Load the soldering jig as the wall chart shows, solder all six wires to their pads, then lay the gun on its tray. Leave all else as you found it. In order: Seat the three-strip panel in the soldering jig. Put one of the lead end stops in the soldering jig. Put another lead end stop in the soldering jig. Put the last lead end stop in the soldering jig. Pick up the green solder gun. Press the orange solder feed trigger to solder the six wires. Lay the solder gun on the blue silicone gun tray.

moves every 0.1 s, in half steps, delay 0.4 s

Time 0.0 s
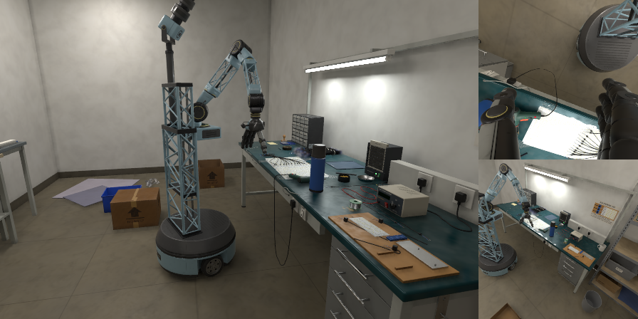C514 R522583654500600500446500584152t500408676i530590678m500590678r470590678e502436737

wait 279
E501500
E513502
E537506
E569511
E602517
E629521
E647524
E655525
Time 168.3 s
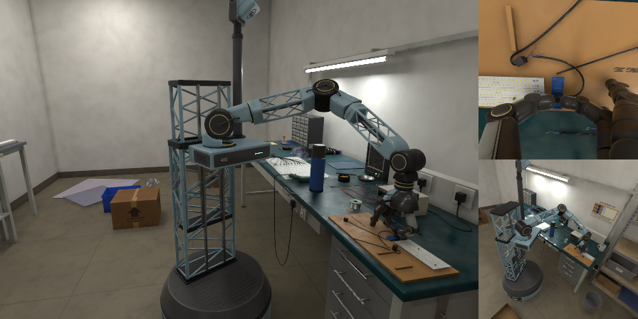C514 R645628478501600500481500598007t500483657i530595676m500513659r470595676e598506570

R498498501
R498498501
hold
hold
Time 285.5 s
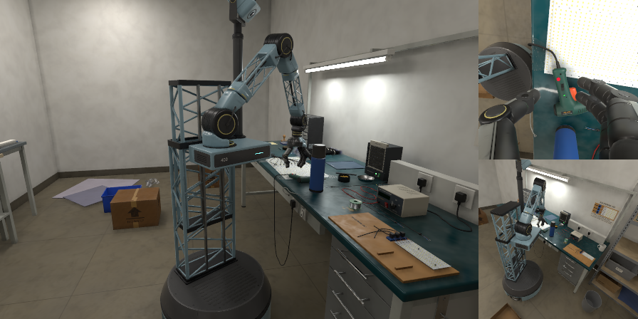C514 R586612659495600495597506525066t500454676i530543678m500544678r470625657e548446616

hold
hold
hold
hold
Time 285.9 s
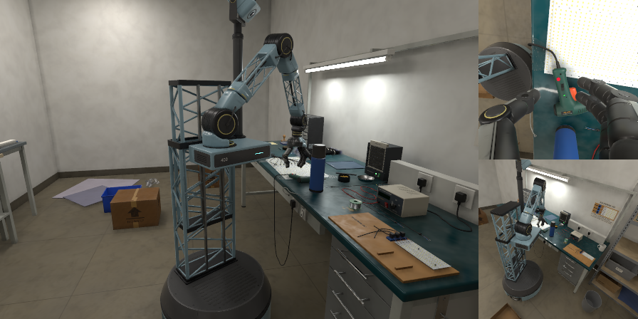C514 R586612659495600495597506525066t500454676i530543678m500544678r470625657e548446616

hold
hold
hold
hold
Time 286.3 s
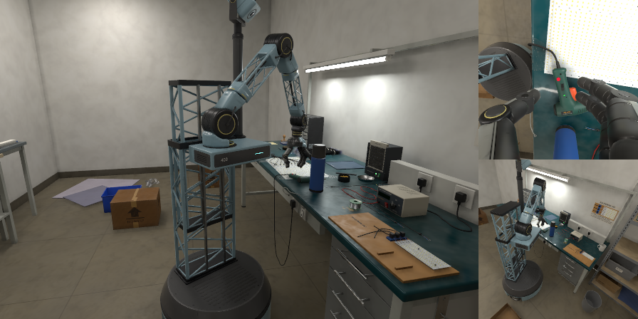C514 R586612659495600495597506525066t500454676i530543678m500544678r470625657e548446616

hold
hold
hold
R500514500
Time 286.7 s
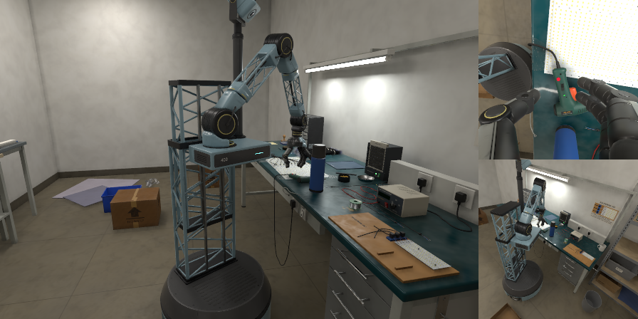C514 R586612659495600495597506525066t500454676i530543678m500544678r470625657e548446616

R502530499
R504546499
R504554499
R502552499
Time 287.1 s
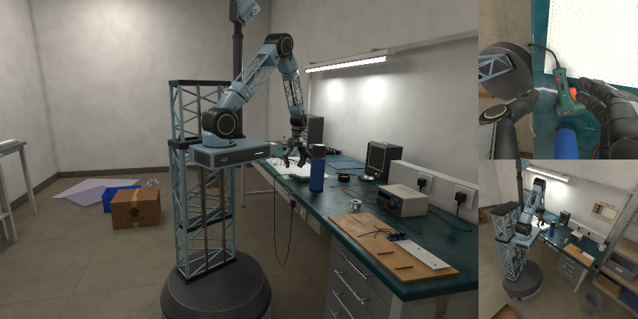C514 R586613659495600495597506525066t500454676i530543678m500544678r470625657e549446616

R500544500
R499534498
R499528498
R500516500
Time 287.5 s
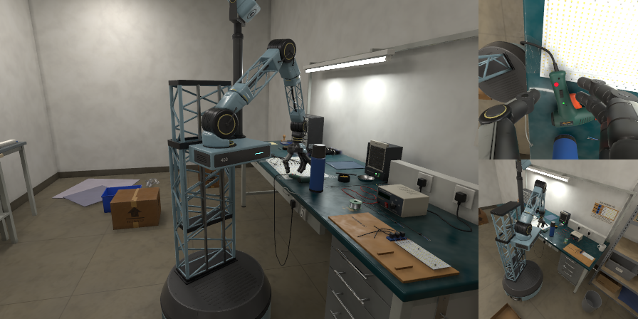C514 R587623659494600495597507525066t500454676i530543678m500544678r470625657e554453620

hold
hold
hold
hold
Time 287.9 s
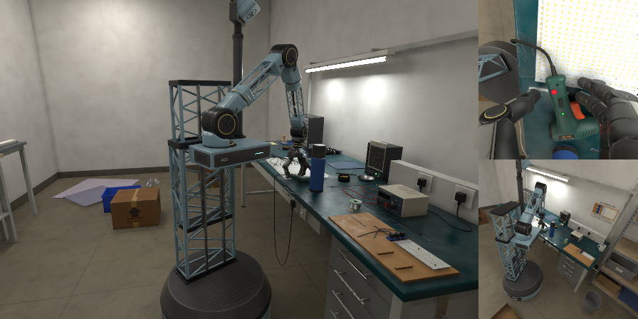C514 R587629659495600495597506525066t500454676i530543678m500544678r470625657e556457623

Ri500501500
hold
Ri500502501
Rt500503500i500498501m500497500
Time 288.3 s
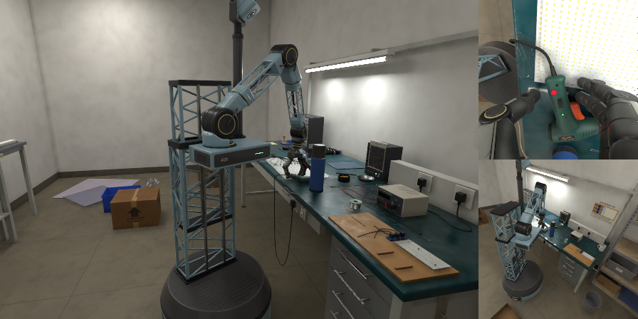C514 R587629659495600495597506525066t500454676i530543678m500544678r470625657e556457623

Rt500505500i500496500m500495500
Ri500495500m500495500
Rt500505500i500495500m500495500
Rt500505500i500495500m500495500
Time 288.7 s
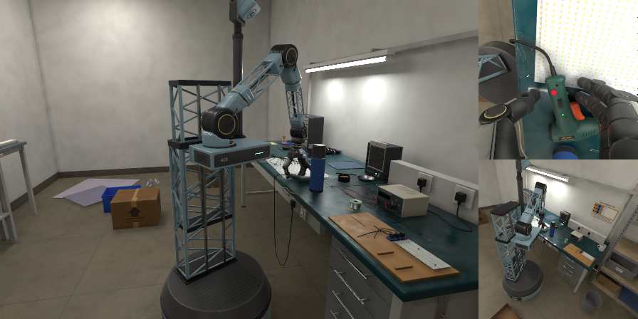C514 R587629659495600495597506525066t500454676i530543678m500543678r470625657e556457623

Rt500505500i500495500m500495500
Rt500505500i500495500m500495500
Rt500505500i500495500m500495500
Rt500505500i500495500m500495500
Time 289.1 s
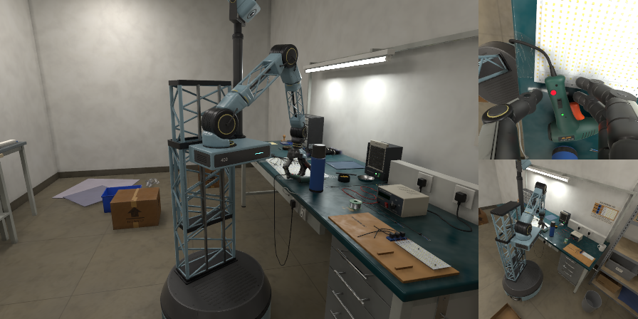C514 R587629659495600495597506525054t500459676i530539678m500537678r470625657e556457623

Rt500505500i500495500m500495500
Rt500505500i500495500m500499500
Rt500505500i500495500m500501500
Rt500505500i500496500
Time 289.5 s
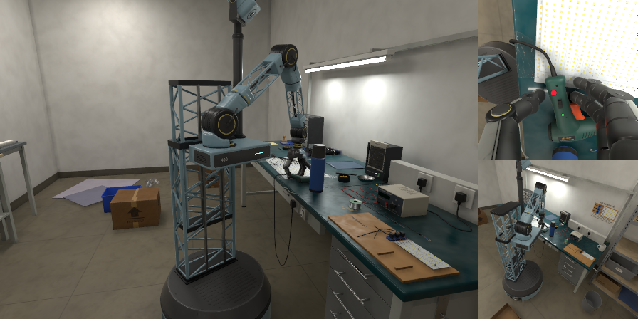C514 R587629659495600495597506525043t500465676i530535678m500532678r470625657e556457623

Rt500505500i500496500
Rt500499500i500496500
Rt500499500i500496501
Ri500496501
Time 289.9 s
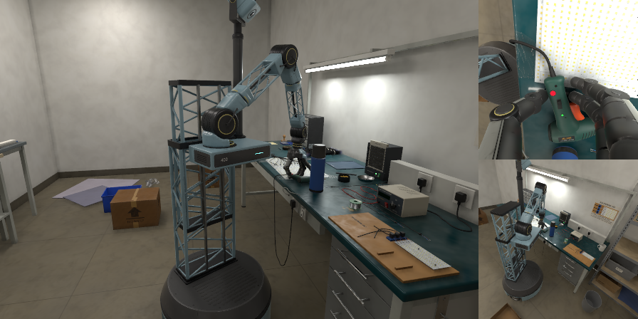C514 R587629659495600495597506525038t500470676i530529678m500531678r470625657e556457623

Ri500495500
Ri500494500
Ri500494500
Rt500501500i500499500m500499500
